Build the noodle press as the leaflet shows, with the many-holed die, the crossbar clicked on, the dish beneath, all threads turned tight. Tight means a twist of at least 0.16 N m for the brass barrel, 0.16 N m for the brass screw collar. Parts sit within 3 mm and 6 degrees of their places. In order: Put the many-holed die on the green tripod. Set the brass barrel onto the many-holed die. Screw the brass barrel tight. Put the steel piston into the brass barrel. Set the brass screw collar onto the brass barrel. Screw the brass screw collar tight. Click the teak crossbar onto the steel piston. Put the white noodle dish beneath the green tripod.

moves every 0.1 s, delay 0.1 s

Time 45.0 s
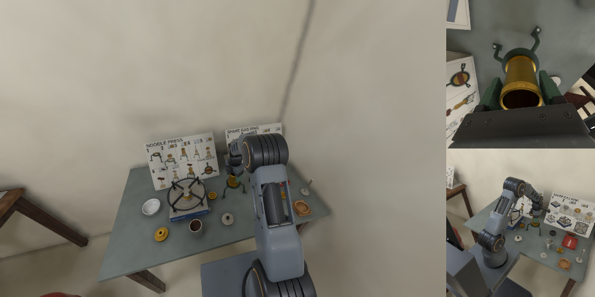C539 R517665389500600500574500432064e528563322

R500499500500446501500
R500500500499446501500
R501500500500446500500
R500500500500446500500
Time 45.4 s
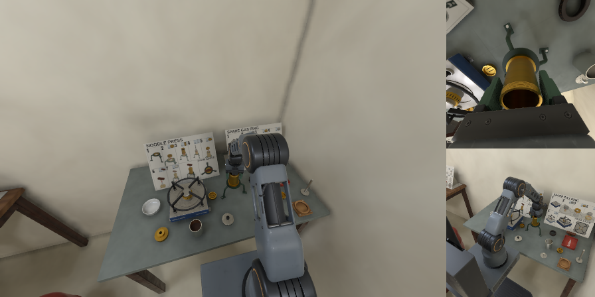C539 R517665389500600500600500509064e528563322

R500500499500446500500
R500500500500446500500
R500500500500446501500
R500500500500446501500
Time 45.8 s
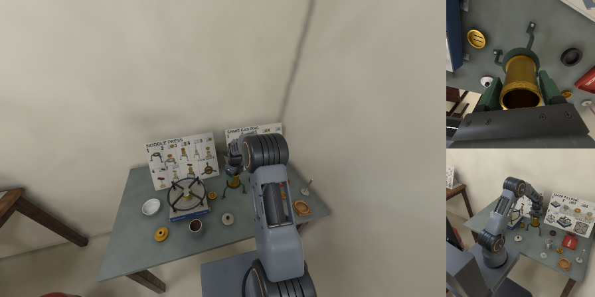C539 R517665389500600500568500573064e528563322

R501500500500446500500
R500499500500450500460
R500499500500468500460
R500500500500488500460
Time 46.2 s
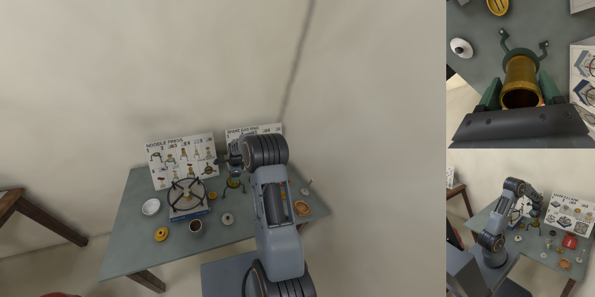C539 R517665389500600500484500599064e528563322

hold
R500500500500505500460
R500500500500525500490
R500500500499545500490
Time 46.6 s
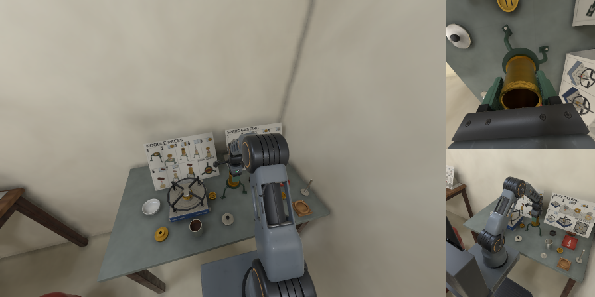C539 R517665389500600501474499597056e528563322

R500500500499553500490
R500500500499554500500
R500500500499554500500
R500500500499554499500
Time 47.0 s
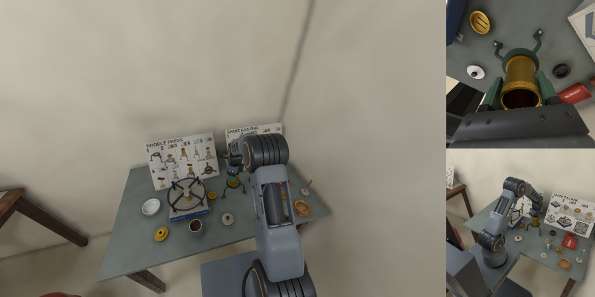C539 R517665389500600501549499587055e528563322

R500500500499554499500
R500500500499554500500
R500500500500554500500
R500500500500554500500
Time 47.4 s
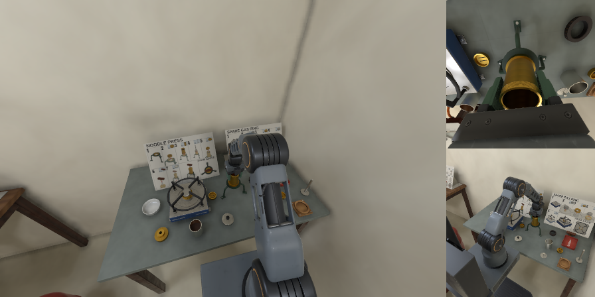C539 R517665389500600500597500522055e528563322

R500500500499554499500
R500500500499554499500
R500500500500554499500
R500500500500554499500
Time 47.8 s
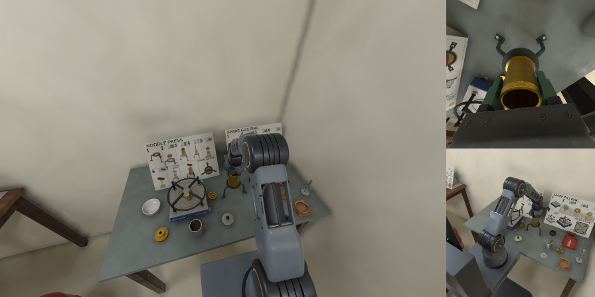C539 R517665389500600500582500443055e528563322

R500500500499554499500
R500500500499552499500
R500500500499546499500
R500500500499538499500
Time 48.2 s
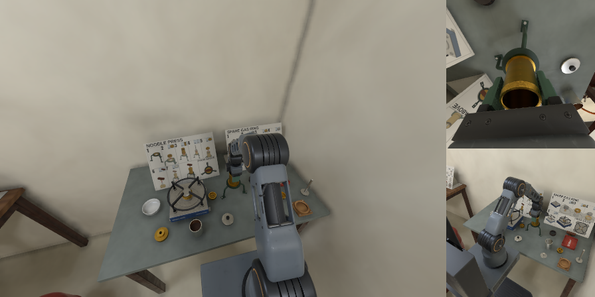C539 R517665389499600501514501401055e528563322

R500500500499529499500
R500500500499522499500
R500500500499512500500
R500500500499504500500
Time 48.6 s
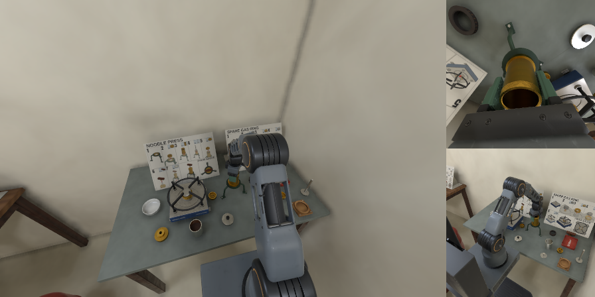C539 R517665389500600501468501405055e528563322

hold
hold
R500500500499501500513
hold
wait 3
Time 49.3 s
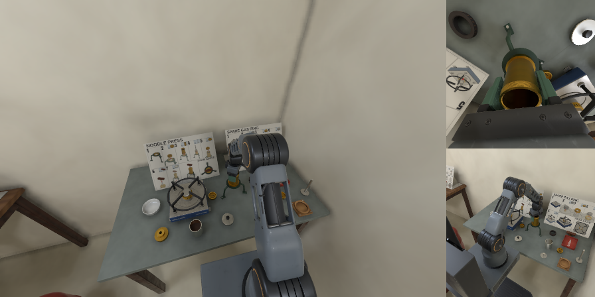C539 R517665389500600501466501406055e528563322

hold
hold
hold
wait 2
R500488500
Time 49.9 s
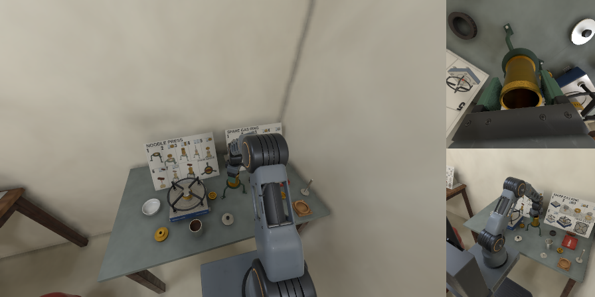C539 R517665389500600500465500406068e528563322

R500475500500500500476
R502469500
R507471499
R521481498500497499500
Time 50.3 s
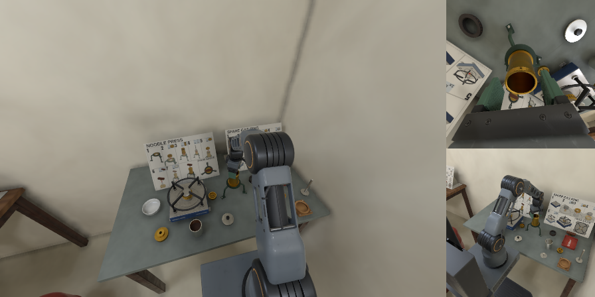C539 R518655389500600500465500406064e529560319

R537492496501494499500
R551501495501489498500
R559505494501484497500
R561507494501483497500
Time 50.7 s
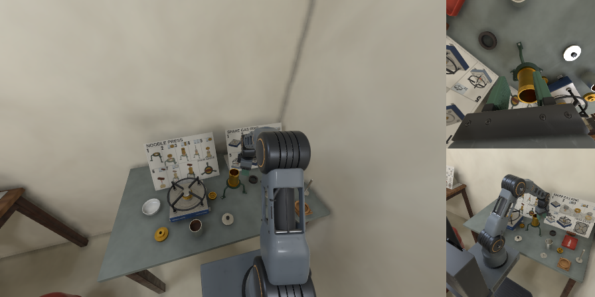C539 R536652387502600502478502403044e535556315

R562509493501483496500
R562510494501482496500
R562511494500482496500
R562511494500482496500
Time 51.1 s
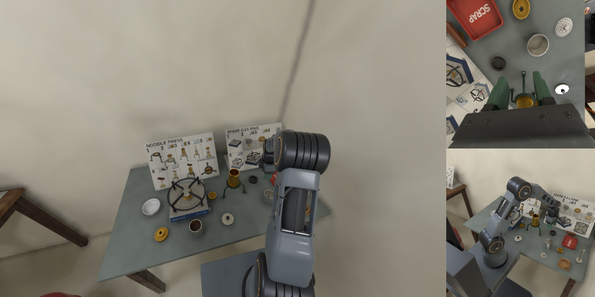C539 R560655385506600504501504400044e545556314

R561511494500482496500
R561511494500481495500
R561512494500481495500
R558511495500483496500
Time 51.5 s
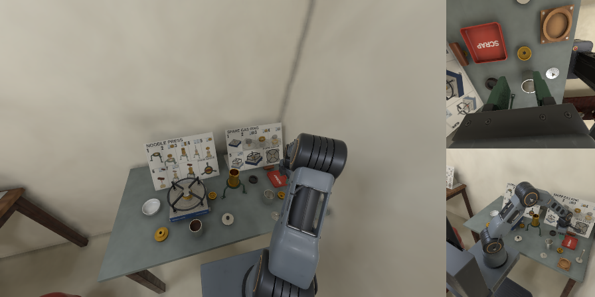C539 R591661381512599506533502406044e557560316

R552510495499485496500
R539508497500491497500
R525505498
R512502499500499499500
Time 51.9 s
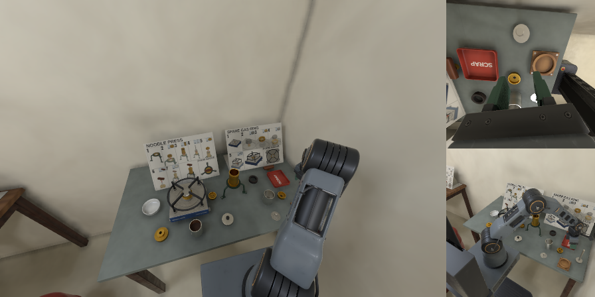C539 R611665379514599508549500413044e567565317

hold
R500500501
hold
hold
R506500500
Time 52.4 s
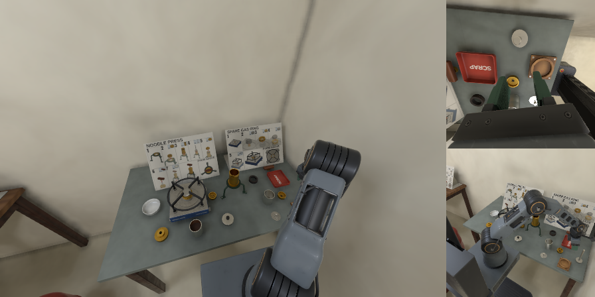C539 R614665379515599508550500413044e569566317

R511500499
R509501499
hold
R500500500
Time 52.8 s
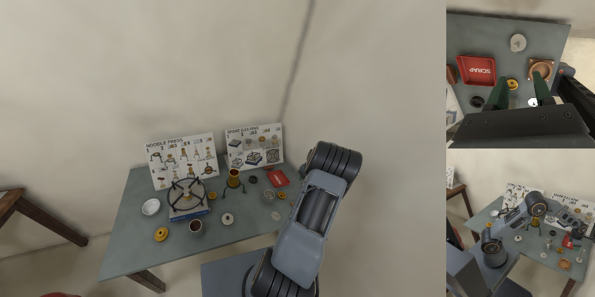C539 R617665379515599508550500413044e570568317

hold
hold
R507508504
R515516509
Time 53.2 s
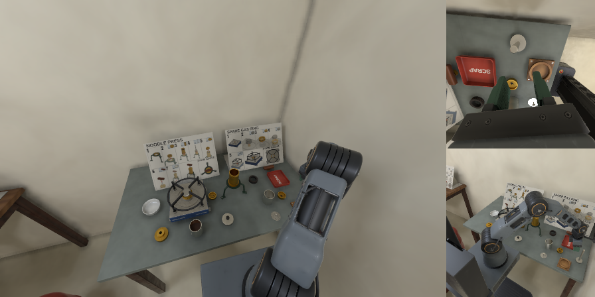C539 R617665379515598508550500413044e570568317

R521521512
R522522512501500500500
R518520510
R514515508
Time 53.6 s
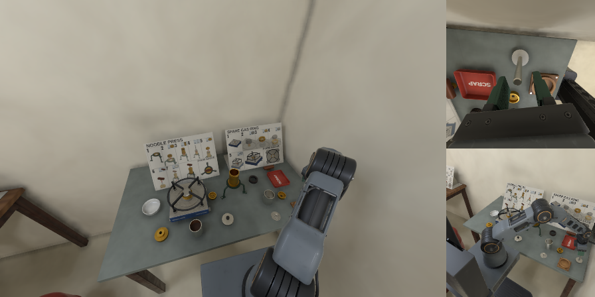C539 R625674384515599508550500413044e576578322

R507508504
R502502501
hold
R500500500500500500460
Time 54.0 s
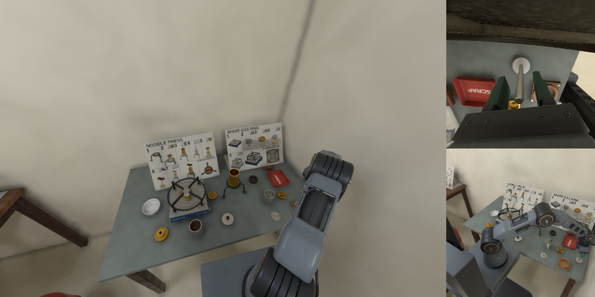C539 R629678386515598509550500413044e579583324

R499500500500500500460
R499500500500500500460
hold
hold
R500500500500500500464
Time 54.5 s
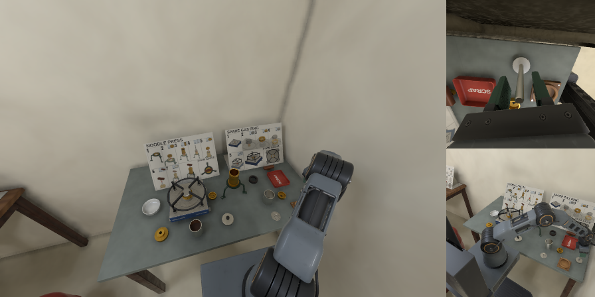C539 R629678386515598509550500413041e579583324

hold
hold
hold
hold
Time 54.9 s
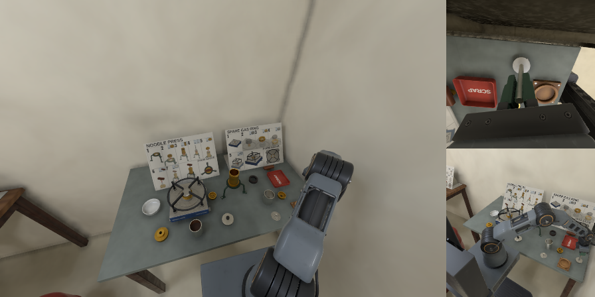C539 R628678386515598509550500413012e578583324

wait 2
R500488500
R498477500
R486472500500497500500
R471472500499493500500
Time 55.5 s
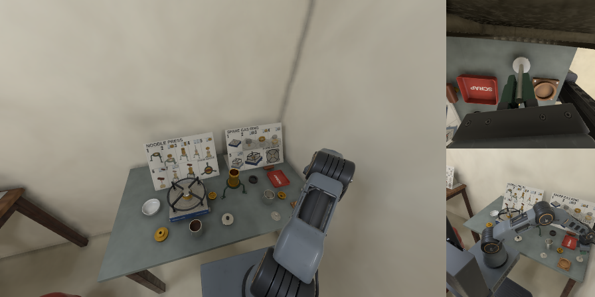C539 R628673386515598509550500413011e577580322

R458471500499488501500
R450471499500485502500
R446472499500484501500
R445473499499483501500
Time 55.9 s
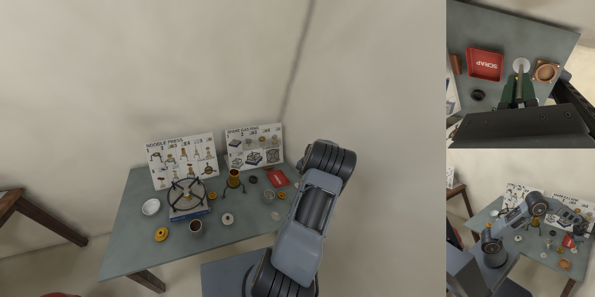C539 R614662385513599510561500421011e567567318

R444475499499483501500
R444475500500482501500
R444475500500481501500
R444475499500481501500
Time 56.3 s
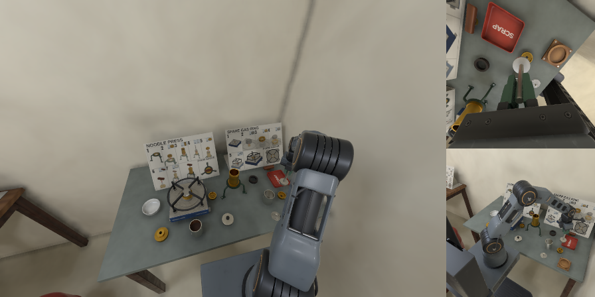C539 R586649385509599513582500442011e555556311

R444476499500481501500
R444476500500480501500
R444477500501479500500
R444477500501479500500
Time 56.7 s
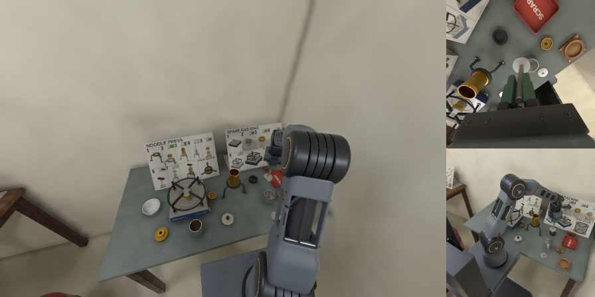C539 R565640385504599514594501465011e544550304

R447478500501481500500
R453480500501484500500
R465485500501488500500
R477490501501492500500
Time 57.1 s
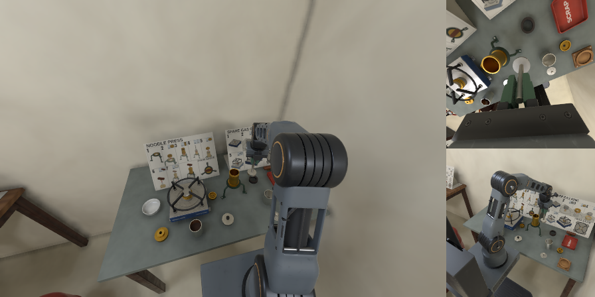C539 R538629384500599517600500497011e537546298

R489495501
hold
hold
hold
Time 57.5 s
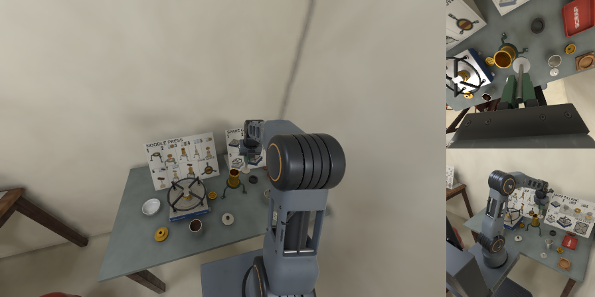C539 R532627385499598518600500504011e536546297

hold
R489501503
R477502507499500500500
R469503510
R469504511
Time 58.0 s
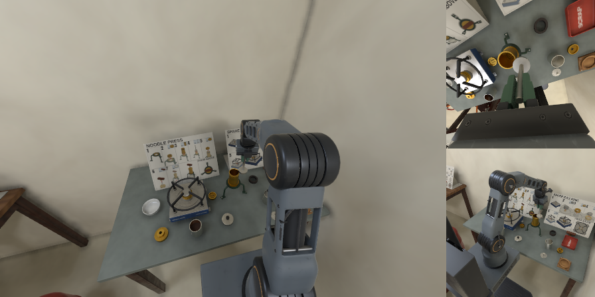C539 R529627386499599517600500504011e534547299

R479508507500500500500
R491513503
R498514501
R500514499
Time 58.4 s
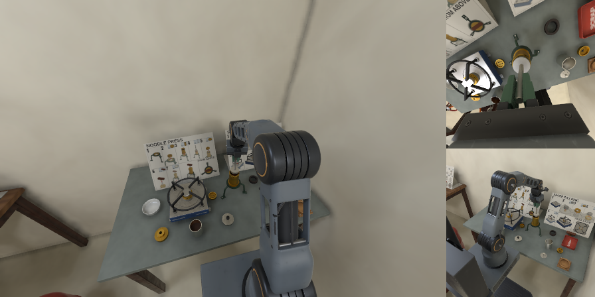C539 R518631389499599516600500504011e531549304

R501520500
R501527501
R501528501
R500526500
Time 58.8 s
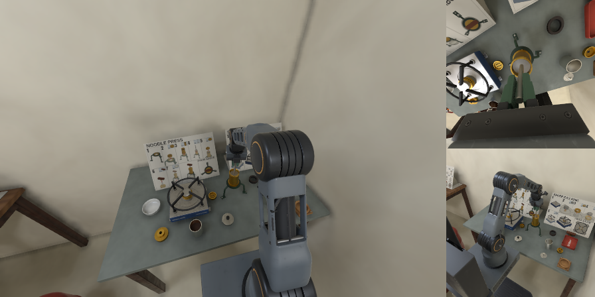C539 R518641389499599516600500504011e530551307

R500520500
R500513500
R501505500
R501501500
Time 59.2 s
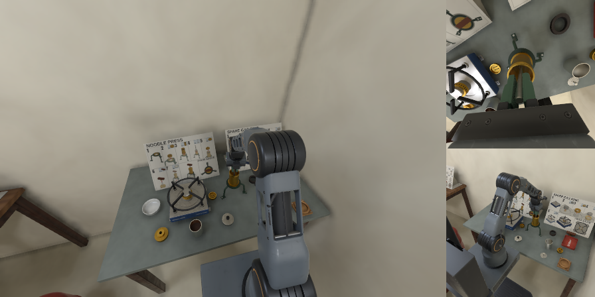C539 R517649389499599516600500504011e530554311

hold
hold
R500500500
R500500501500500499522
hold
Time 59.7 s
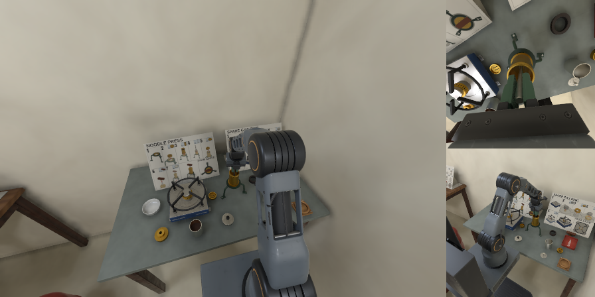C539 R517650389499599516600500504011e530554311

hold
hold
hold
hold
